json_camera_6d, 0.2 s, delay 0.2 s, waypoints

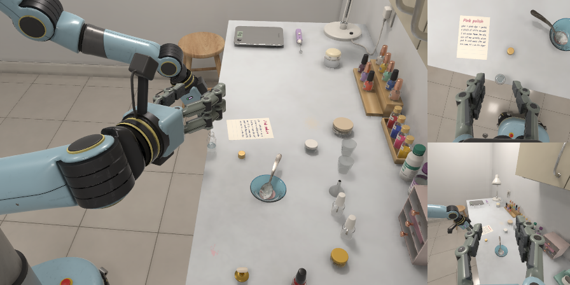R -22 -76 608, 47 -47 74, 88 22 -42, 60. L -16 -68 1145, 42 62 66, 9 70 -71, 50. Camera 856, -2 -74 -68
{"right": {"position": [-0.022, -0.076, 0.608], "rotation": [-0.030, -0.853, -0.521, 0.881, 0.223, -0.417], "gripper": 0.060}, "left": {"position": [-0.016, -0.068, 1.145], "rotation": [0.901, -0.364, -0.237, 0.094, 0.695, -0.712], "gripper": 0.050}}

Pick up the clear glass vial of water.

{"right": {"position": [-0.021, -0.078, 0.606], "rotation": [-0.018, -0.844, -0.536, 0.879, 0.243, -0.411], "gripper": 0.060}, "left": {"position": [-0.012, -0.065, 1.144], "rotation": [0.902, -0.377, -0.211, 0.109, 0.671, -0.733], "gripper": 0.050}}
